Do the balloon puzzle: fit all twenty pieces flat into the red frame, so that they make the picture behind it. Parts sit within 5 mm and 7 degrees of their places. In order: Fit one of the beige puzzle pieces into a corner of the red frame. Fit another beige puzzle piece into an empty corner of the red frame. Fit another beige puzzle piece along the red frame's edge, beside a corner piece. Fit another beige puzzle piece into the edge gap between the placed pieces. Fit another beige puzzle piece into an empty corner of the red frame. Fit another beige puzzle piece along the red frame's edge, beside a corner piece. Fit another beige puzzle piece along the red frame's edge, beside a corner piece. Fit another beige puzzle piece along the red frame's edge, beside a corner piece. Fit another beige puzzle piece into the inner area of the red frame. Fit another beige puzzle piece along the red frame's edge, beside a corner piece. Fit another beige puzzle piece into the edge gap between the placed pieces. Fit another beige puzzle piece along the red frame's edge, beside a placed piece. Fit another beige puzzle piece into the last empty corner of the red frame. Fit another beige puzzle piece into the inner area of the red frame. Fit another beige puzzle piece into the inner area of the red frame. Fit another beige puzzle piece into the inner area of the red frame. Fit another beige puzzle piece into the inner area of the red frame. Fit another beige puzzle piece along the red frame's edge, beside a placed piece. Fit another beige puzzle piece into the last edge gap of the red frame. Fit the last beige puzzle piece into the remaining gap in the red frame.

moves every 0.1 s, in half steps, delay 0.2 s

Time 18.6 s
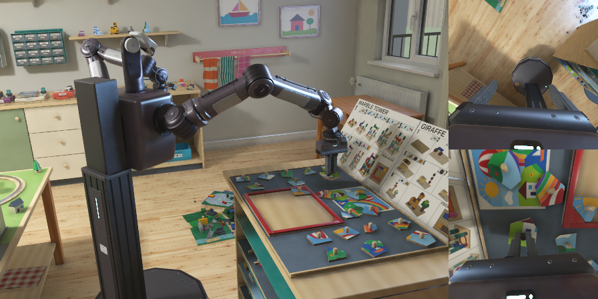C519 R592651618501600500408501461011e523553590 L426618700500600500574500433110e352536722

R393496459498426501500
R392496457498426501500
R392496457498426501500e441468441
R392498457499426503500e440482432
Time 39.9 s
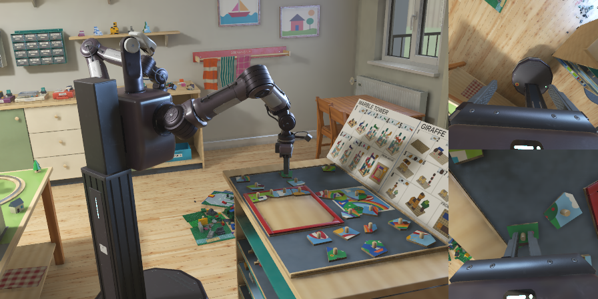C519 R558661648500600500477500403013e524556589 L426618700500600500574500433110e352536722

hold
hold
R497478499
R498458497
R494452475500506500500
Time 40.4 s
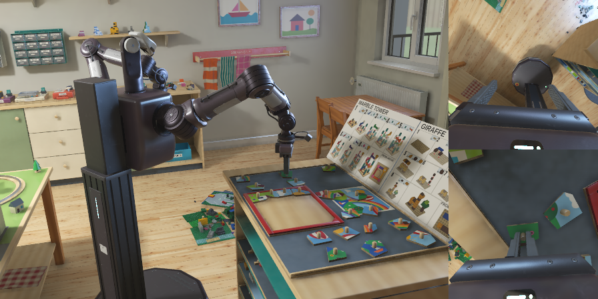C519 R558660648500600500477500403011e524556589 L426618700500600500574500433110e352536722

R489460450500516500500
R484474420500524500500
R481486403500528500500
R481494403500528500500
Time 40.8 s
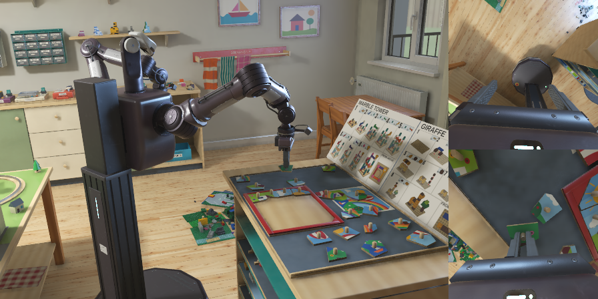C519 R556652637500600500467500406011e520555576 L426618700500600500574500433110e352536722

R482496412497528499500
R482498416497526499500e464510440
R481498415498526501500e451482449
R481496410498528501500e444474453
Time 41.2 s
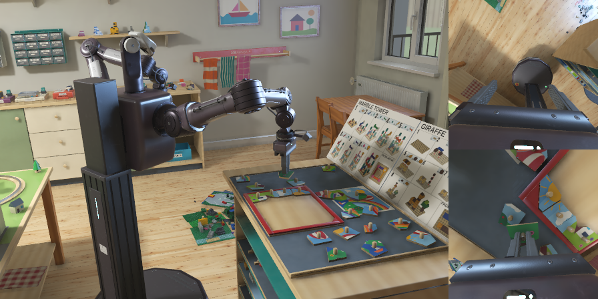C519 R552651618500600501448501414011e513562558 L426618700500600500574500433110e352536722

R480498401499530498500e436470455
R478500391499532498500e426464459
R476500385500534500500
R475498383498536501500
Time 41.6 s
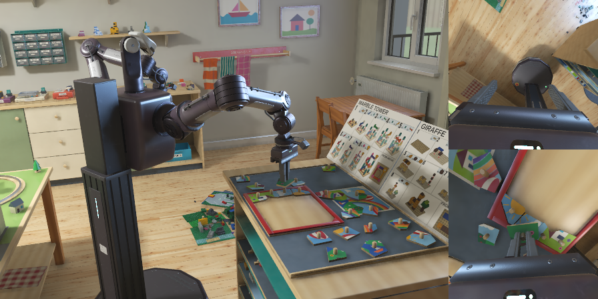C519 R548651597501600500430501428011e498555547 L426618700500600500574500433110e352536722

R475498383498536501500
R475498383500534500500
R476498385500534500500
R476498385500536500500
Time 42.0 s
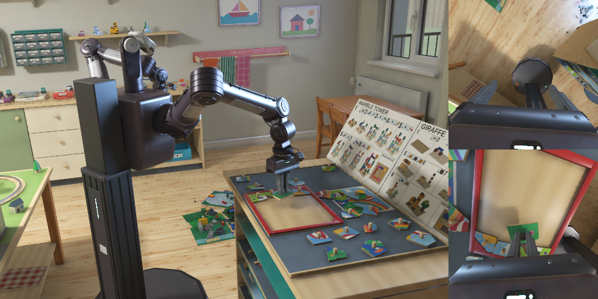C519 R543651571500600500414500449011e481549542 L426618700500600500574500433110e352536722

R478498391498534501500
R480498401498530501500
R484502423500524500500
R488508444499516498500
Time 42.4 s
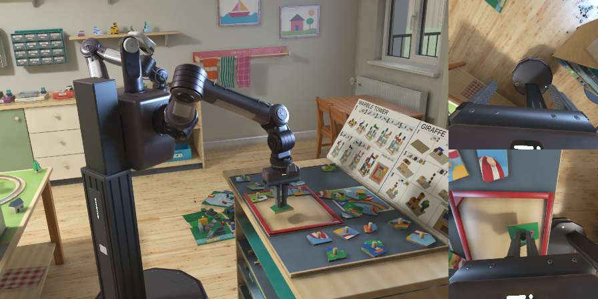C519 R539651547500600500404500473011e471547540 L426618700500600500574500433110e352536722

R491516468497508499500
R495522489500504500500
R498520501
R498514501
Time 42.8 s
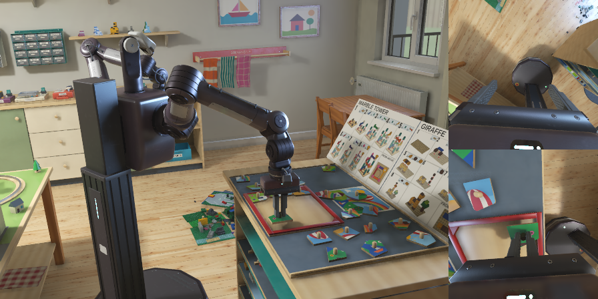C519 R537655539500600500402500481011e470549539 L426618700500600500574500433110e352536722

R497506499
hold
hold
R499500498
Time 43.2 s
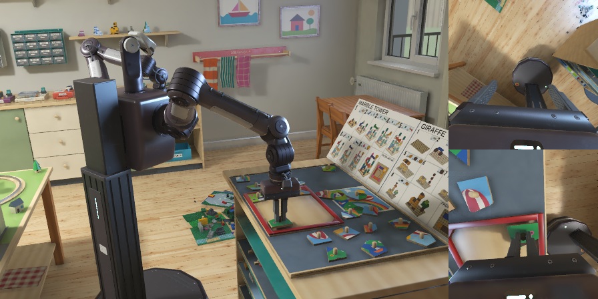C519 R537657539500600500402500481011e471549538 L426618700500600500574500433110e352536722

R499504498
R500510500
R498512501
R496508498
R494504494500500500513
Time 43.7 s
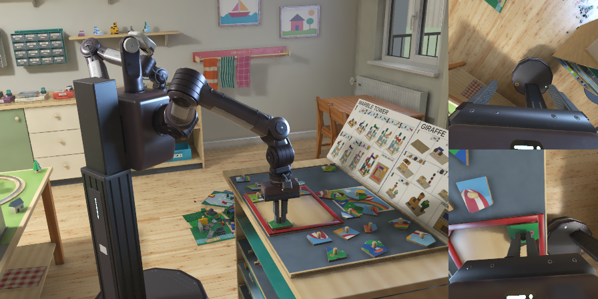C519 R537659539500600500402500481011e472550538 L426618700500600500574500433110e352536722

R494502494
hold
hold
hold
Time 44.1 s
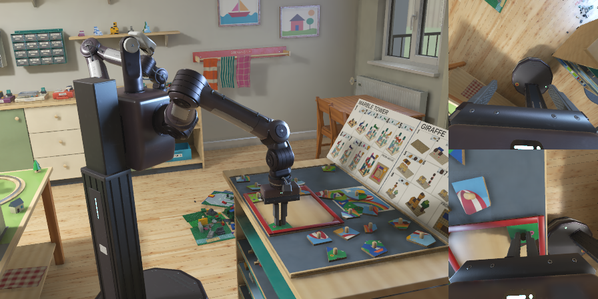C519 R537660538500600501402500481013e472551538 L426618700500600500574500433110e352536722

hold
hold
hold
R497478499
R500460496
